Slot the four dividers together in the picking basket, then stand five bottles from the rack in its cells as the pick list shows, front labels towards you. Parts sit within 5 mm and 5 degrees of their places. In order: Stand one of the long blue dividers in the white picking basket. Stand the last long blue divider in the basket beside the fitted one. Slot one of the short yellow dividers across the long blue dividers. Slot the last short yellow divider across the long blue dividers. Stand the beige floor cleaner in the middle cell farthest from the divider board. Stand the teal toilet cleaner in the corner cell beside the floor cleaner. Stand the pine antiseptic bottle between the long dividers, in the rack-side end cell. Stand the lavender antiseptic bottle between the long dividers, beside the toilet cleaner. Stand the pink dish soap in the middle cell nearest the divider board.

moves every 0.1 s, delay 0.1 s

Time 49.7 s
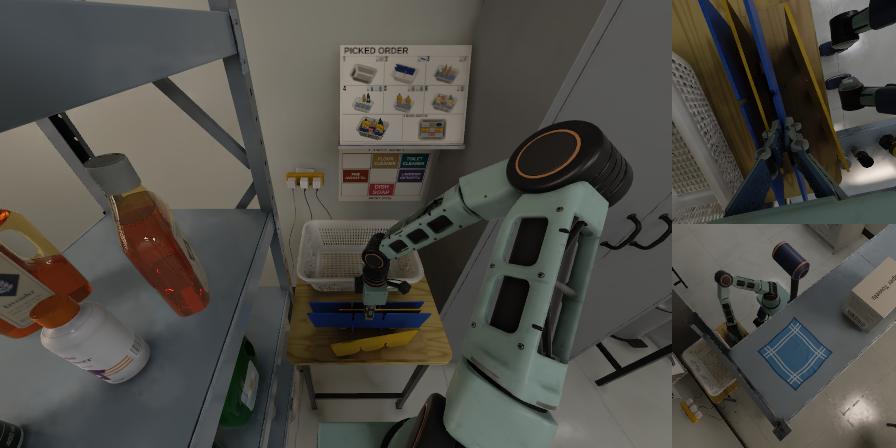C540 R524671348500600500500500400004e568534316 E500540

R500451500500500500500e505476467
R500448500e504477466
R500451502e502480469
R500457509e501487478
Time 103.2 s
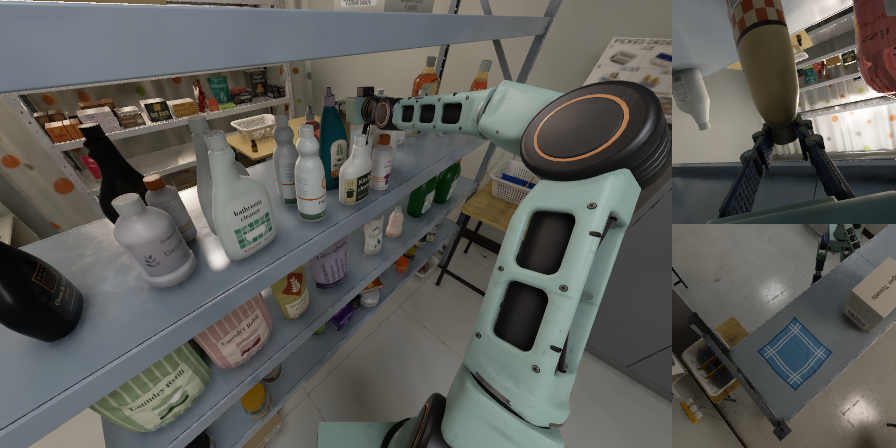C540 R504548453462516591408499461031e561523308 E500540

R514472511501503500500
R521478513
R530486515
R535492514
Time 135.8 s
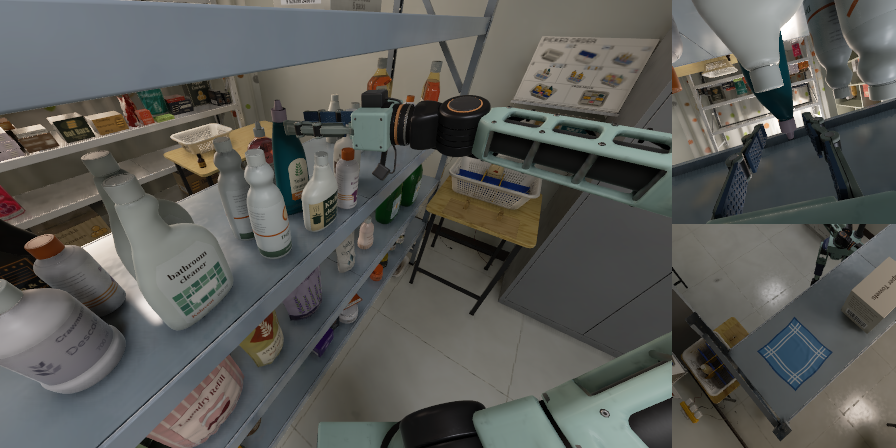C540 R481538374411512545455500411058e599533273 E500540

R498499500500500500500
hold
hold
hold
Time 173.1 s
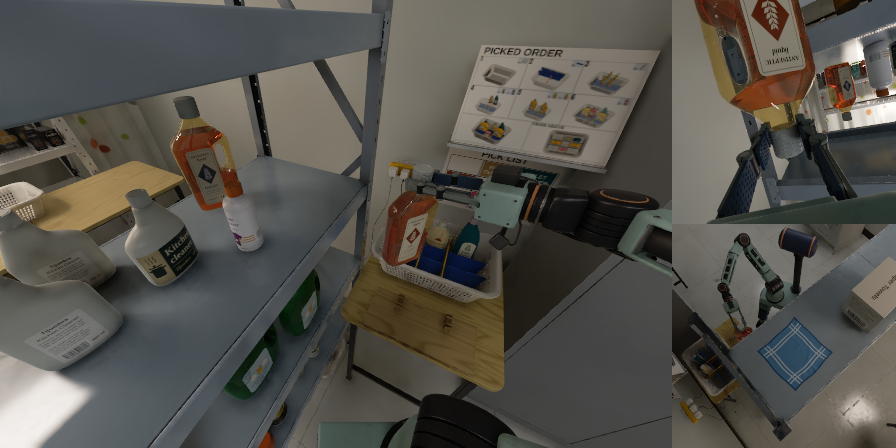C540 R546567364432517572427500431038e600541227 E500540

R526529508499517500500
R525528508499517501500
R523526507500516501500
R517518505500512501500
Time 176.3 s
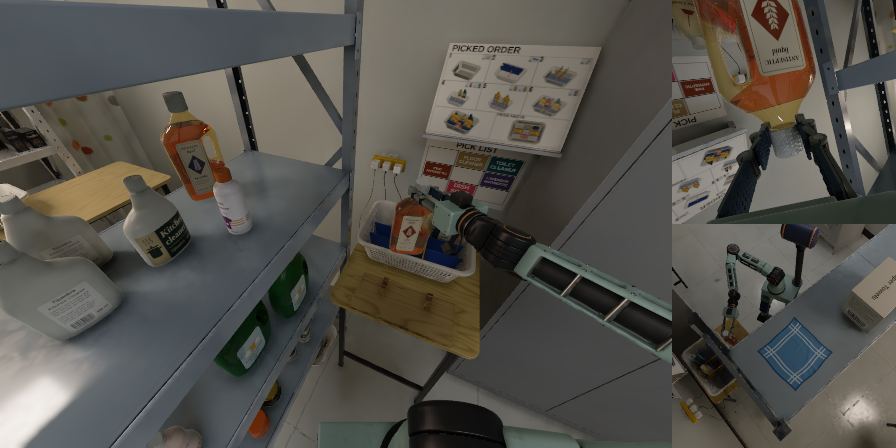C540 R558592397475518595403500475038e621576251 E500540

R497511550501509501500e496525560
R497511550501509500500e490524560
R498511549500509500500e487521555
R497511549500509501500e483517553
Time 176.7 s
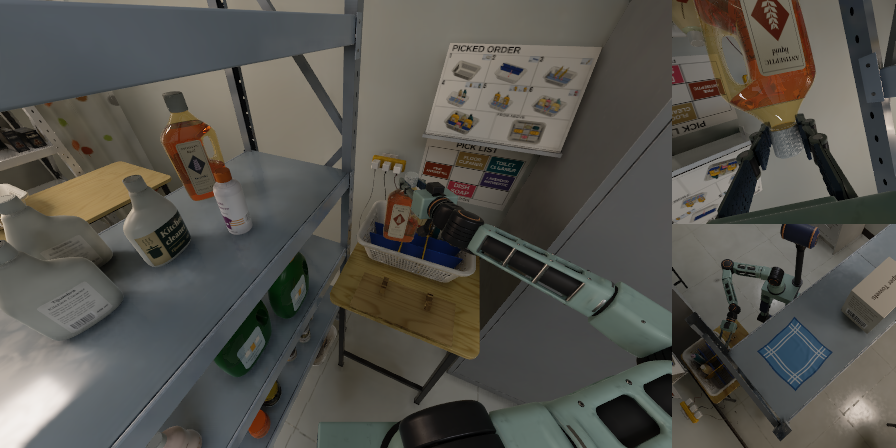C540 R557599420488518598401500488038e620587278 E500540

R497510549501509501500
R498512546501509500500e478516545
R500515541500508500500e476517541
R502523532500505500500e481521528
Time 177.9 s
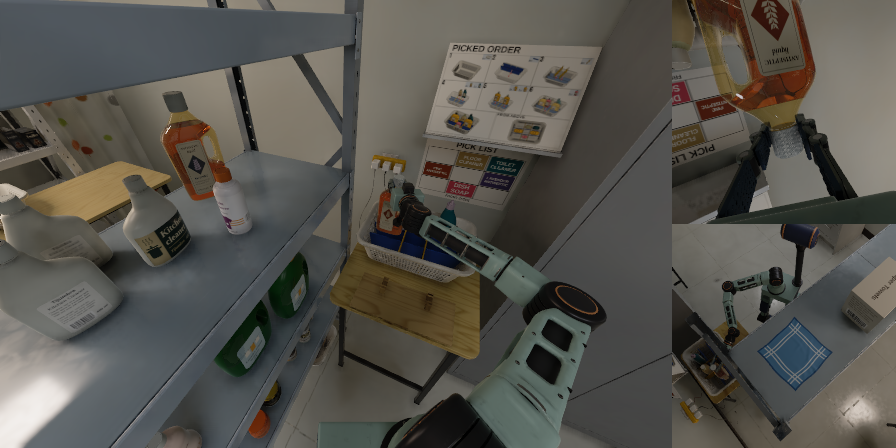C540 R558618451504519598400499505038e605604309 E500540

R500496498501500500500
R501498499
R502501499501501499500
R502505499
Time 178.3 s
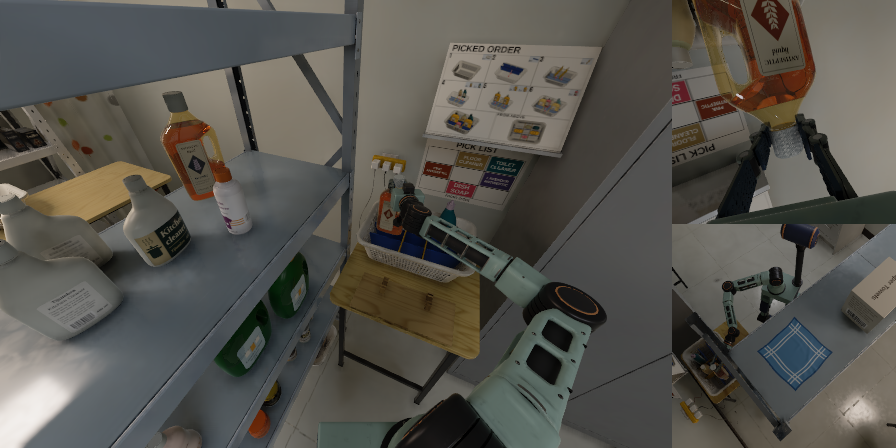C540 R558619451505518598400500505038e604605309 E500540

R501509499501500499500
R500514499
R500519499e497519498
R499525498e497517498
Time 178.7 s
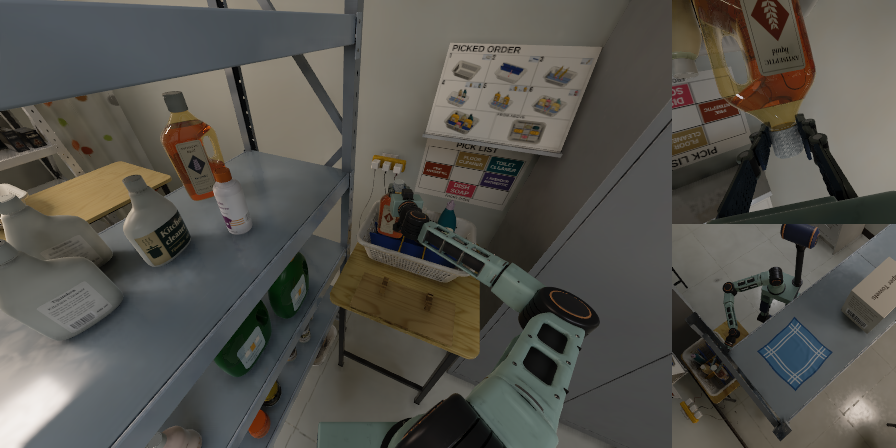C540 R559626451505518598400501505038e604611308 E500540

R499528498e497508501
R500528499e498501502
R500524499e498501502
R500518498e498504501
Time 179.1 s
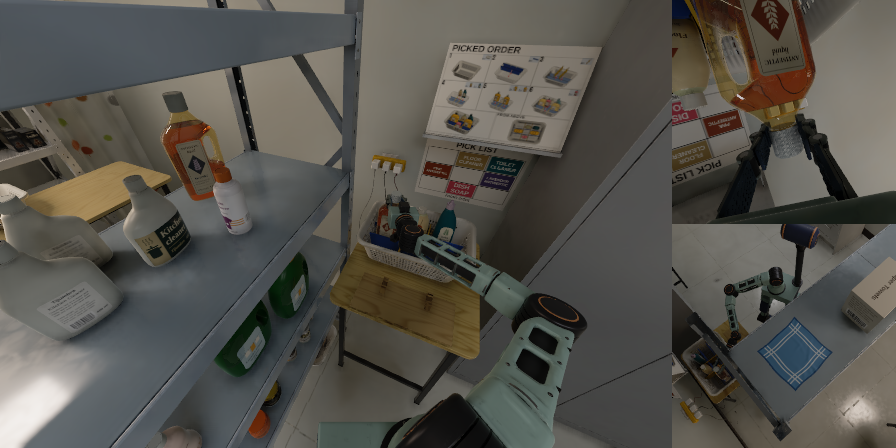C540 R559638451505517598400501505038e603614309 E500540

R500512498e499501501
R500506499e499497503
R500501499e500494503
Re501494501
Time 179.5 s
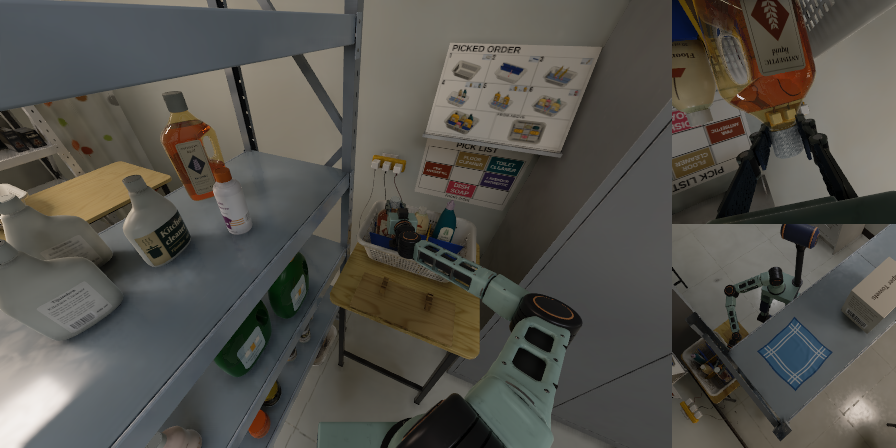C540 R559643451506517598400501505038e602614309 E500540

hold
R499502500499500500520
hold
R499502499
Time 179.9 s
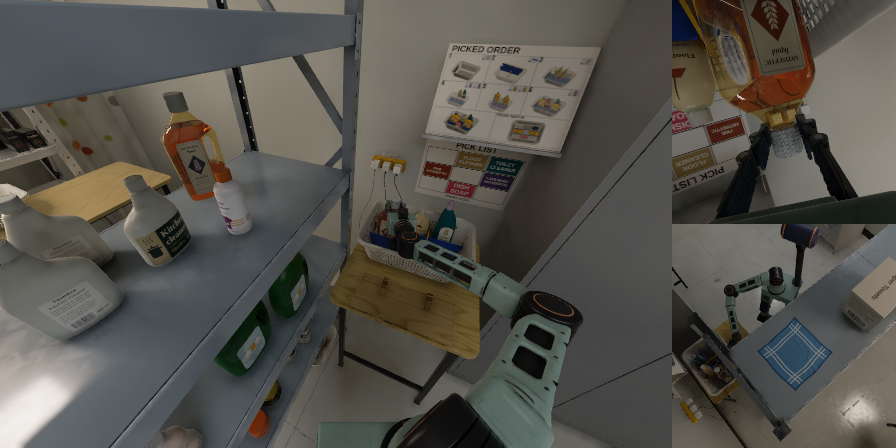C540 R558643452505517598400501505048e602613310 E500540

hold
hold
hold
hold
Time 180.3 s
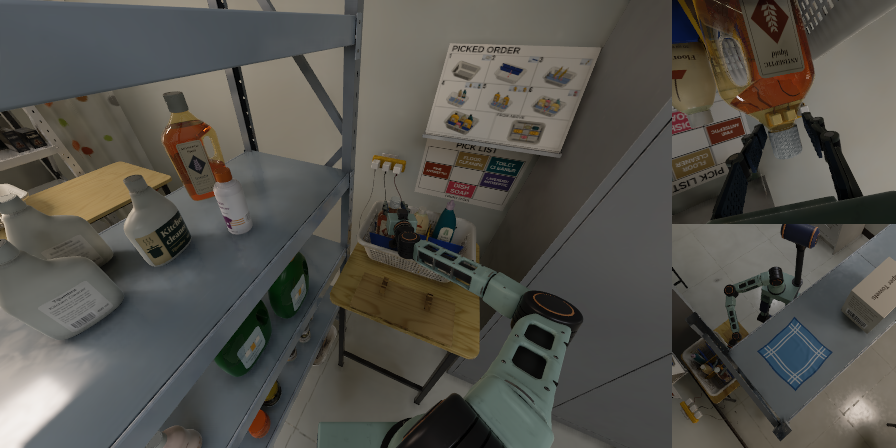C540 R559643451506517598400501505058e602613310 E500540

hold
hold
hold
R500500501
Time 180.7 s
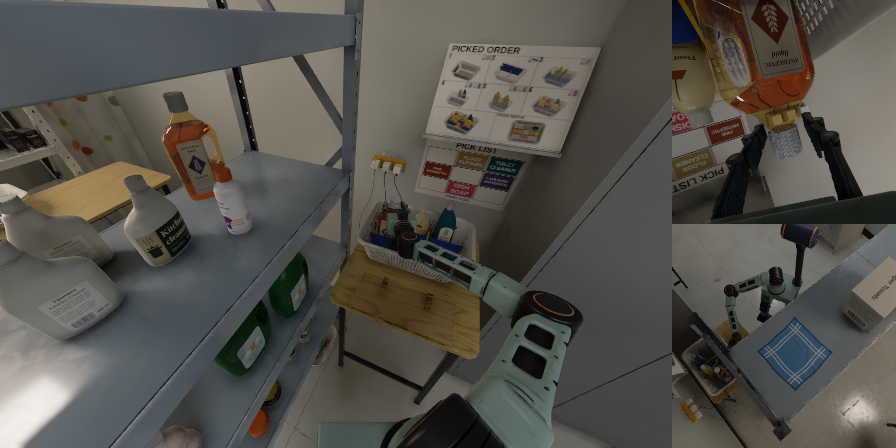C540 R559644451506518598400501505058e602613310 E500540

hold
hold
hold
R501496497
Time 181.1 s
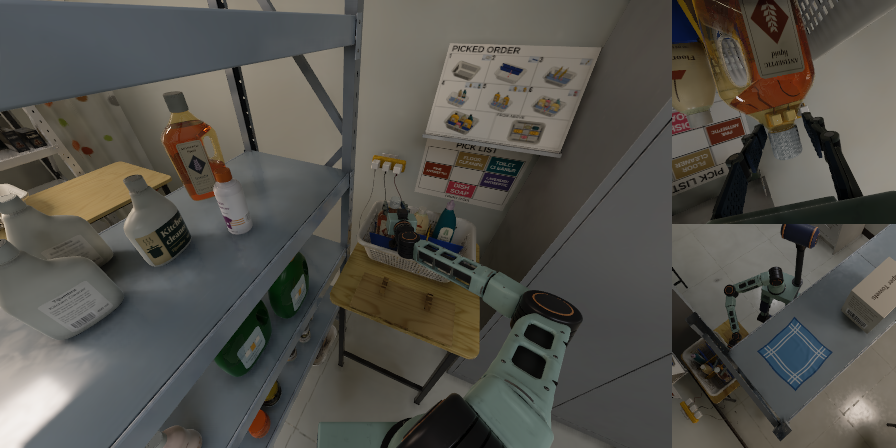C540 R559644452506518598400501505058e602613310 E500540

R500492492
R499485485
R499479479
R500473474501499500500e516483482
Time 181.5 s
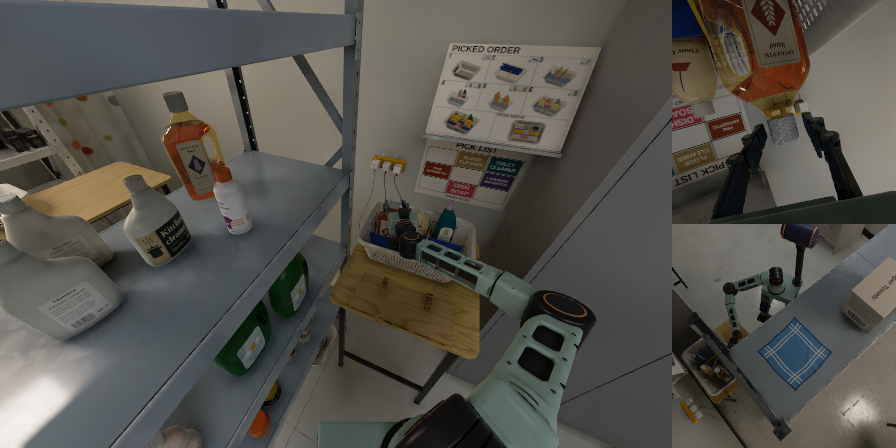C540 R558639447506518598400501506058e604610308 E500540

R499470469e518481477
R500468464500497500500e520477471
R500467461500494500500e521473465
R501469459500492500500e520471460
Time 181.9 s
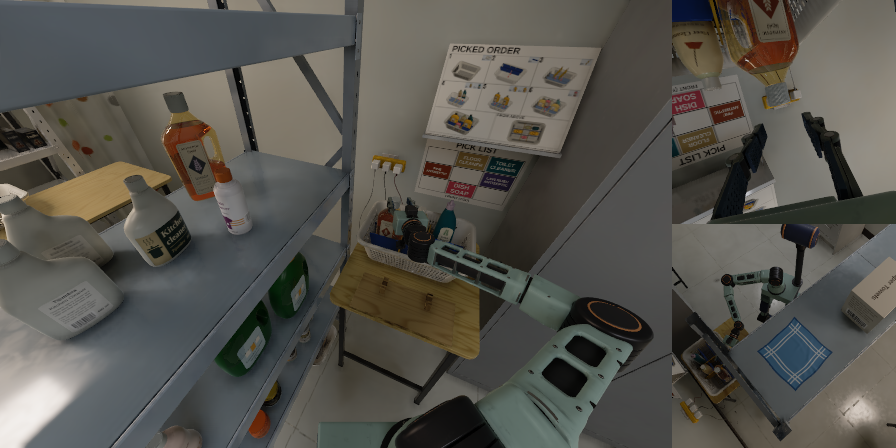C540 R558626432502517598400501502058e612601299 E500540

R501470458500492500500e519472456
R501469457500491500500e515472452
R501469457500490500500
R501469456500490500500
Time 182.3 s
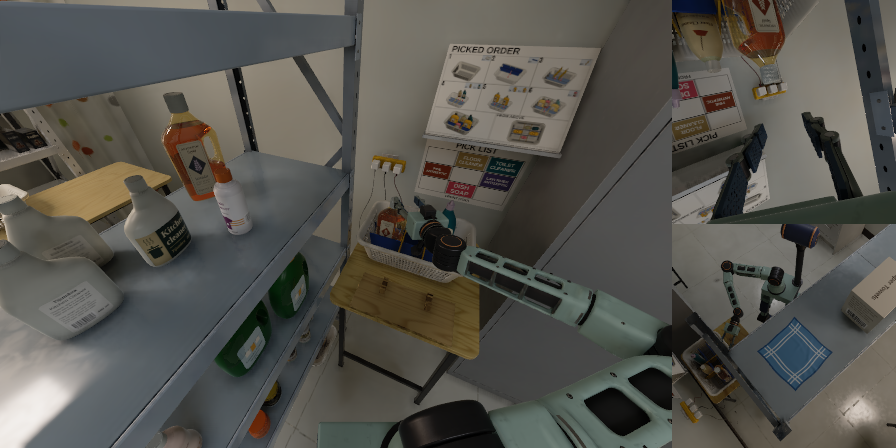C540 R559611411488518598401501488058e621585274 E500540

R501468456501491500500
R501470456500491501500
R502470456500490500500
R502470456500490500500
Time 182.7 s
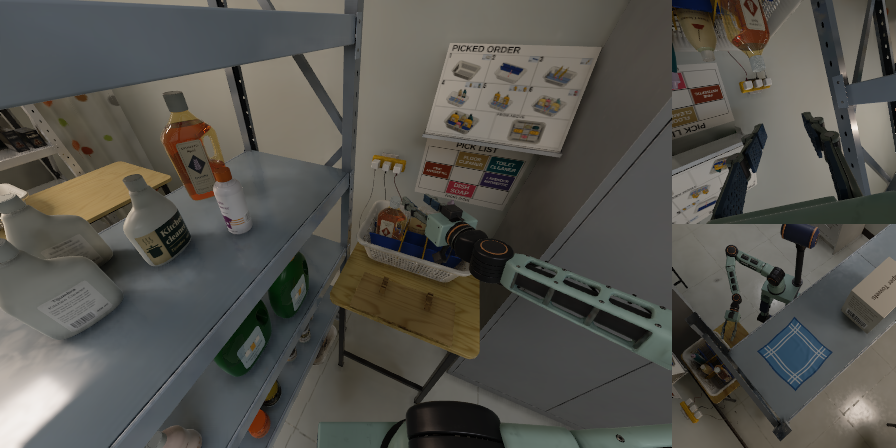C540 R559600394477518596403500476058e621574256 E500540

R501470457500490500500
R501470457500490500500
R501473461501491500500
R501480471501493501500
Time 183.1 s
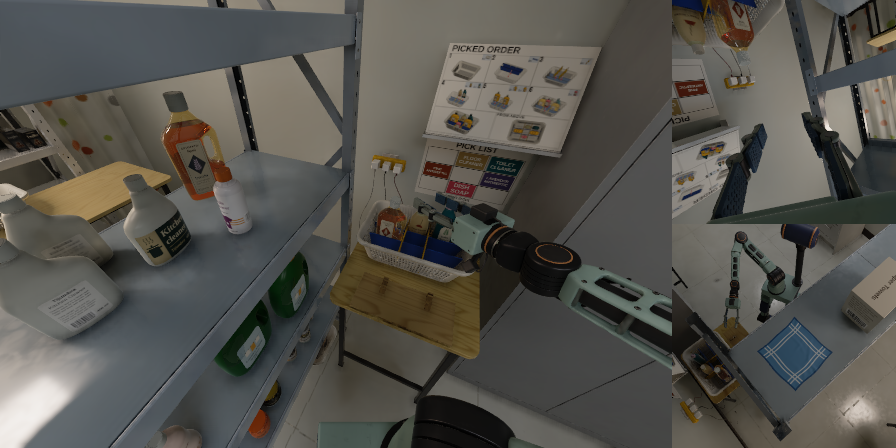C540 R560586374463518591407501462058e611561226 E500540

R501487482500496501500
R500494492500498500500
hold
R500499500
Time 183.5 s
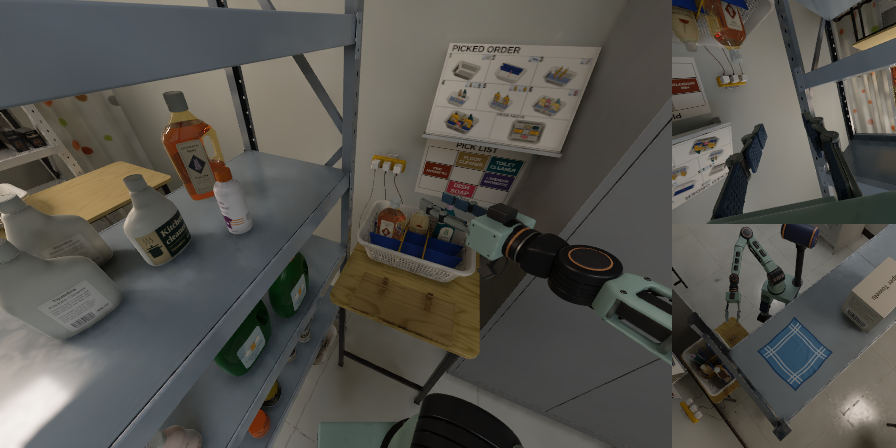C540 R559582369459518590409500459058e608560221 E500540

hold
hold
hold
R495498501500499500512
R489496502500498500500
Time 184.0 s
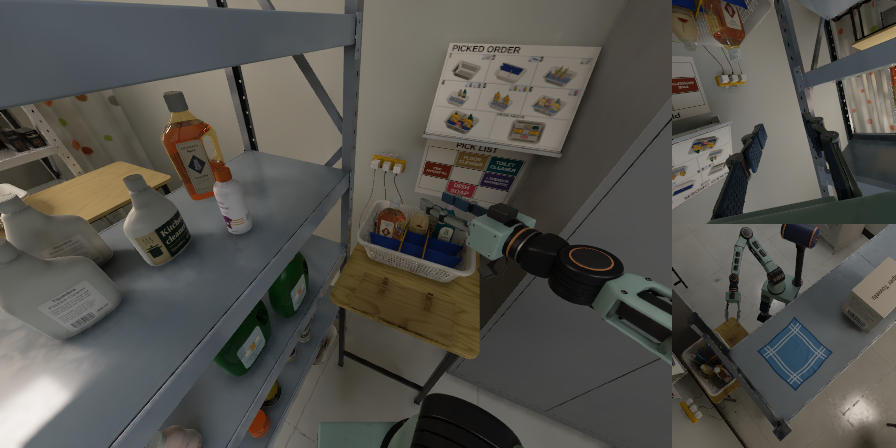C540 R559582369459517589409500458058e609560221 E500540

R478493504500497501500
R468491506501495501500
R458488508501494500500
R453485510501493500500
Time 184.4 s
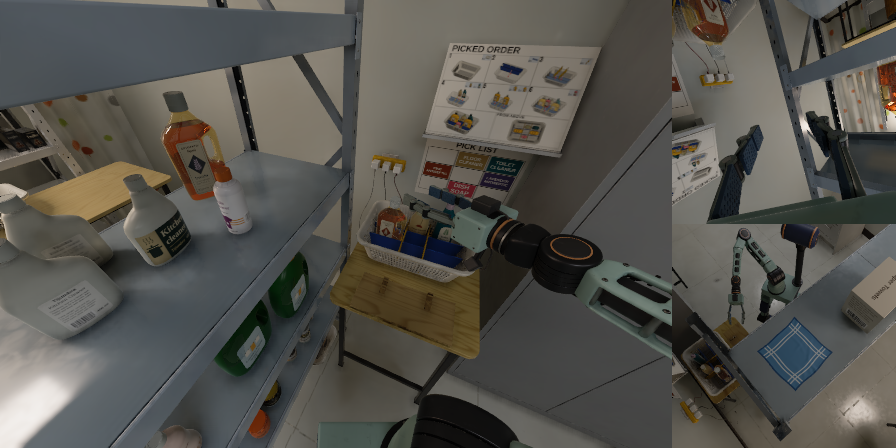C540 R548579371454516587412500453070e610558226 E500540

R451485509501493501500
R451485509501493501500
R451485509501493501500
R451485509501493501500
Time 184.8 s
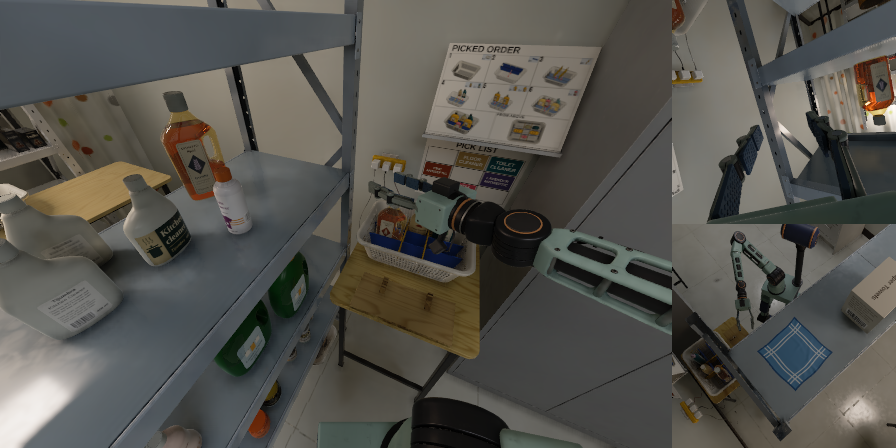C540 R527572375445515582417500444070e612552241 E500540

R452485509501492501500
R451485509501492501500e496491544
R451485509501493501500e493491545
R451485509501493500500e489490544
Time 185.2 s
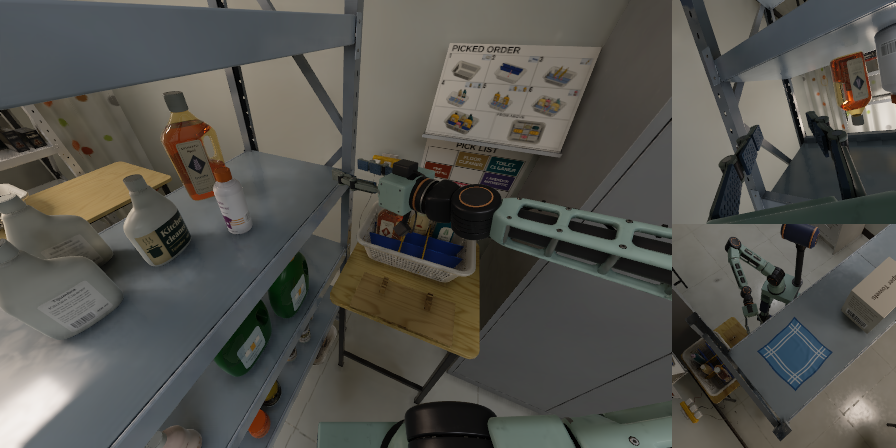C540 R502565380435514575425499434070e609545265 E500540

R452485509501493500500e486489543
R452485509501493501500e483490542
R452485510501493501500
R451485510501493501500
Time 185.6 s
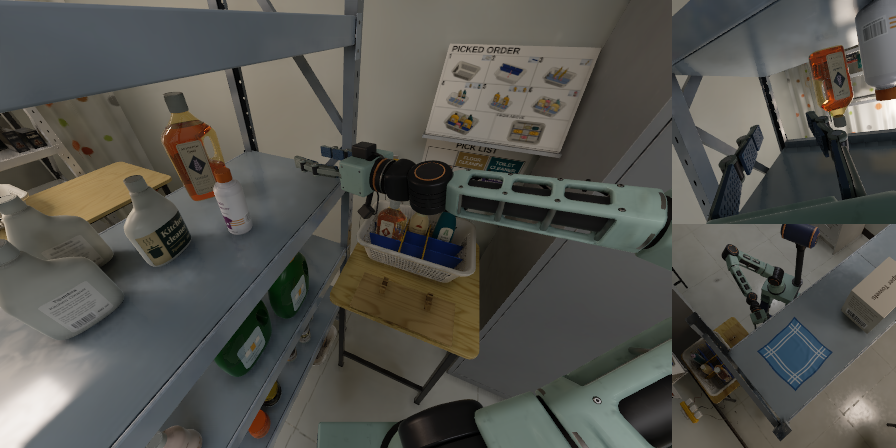C540 R481558384427513567432500426070e601540283 E500540

R452486509501493501500
R452486509501493501500
R453486510500493501500
R452486510500493500500
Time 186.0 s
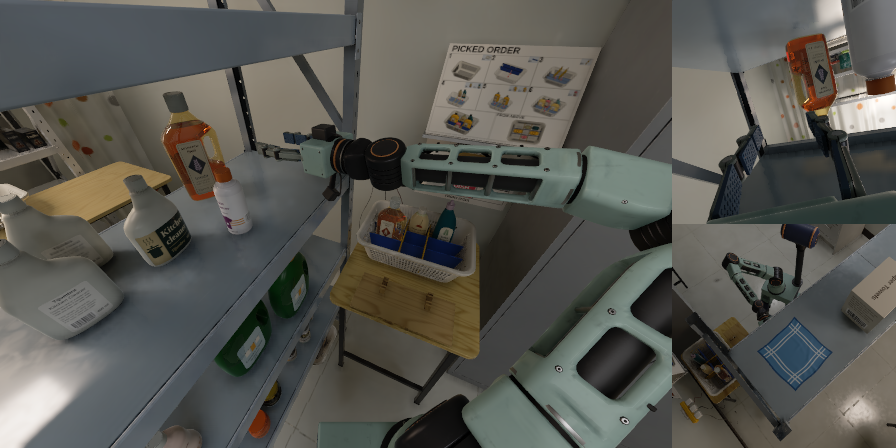C540 R459552388420511559441499419070e589536299 E500540

R451486509501493500500
R452486509501493501500
R452486510500493501500
R454486511500494501500
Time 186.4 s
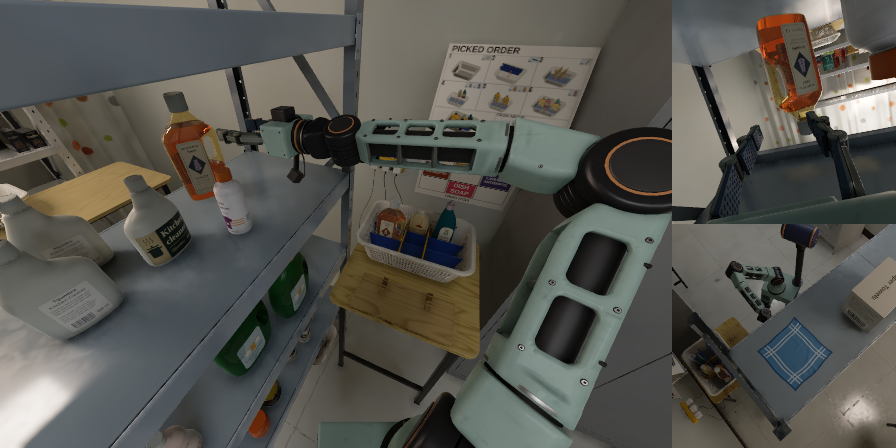C540 R440546391414510551449500414070e578534309 E500540

R454486510501494501500
R458488509501494500500
R470492507500496500500
R481495505500498501500
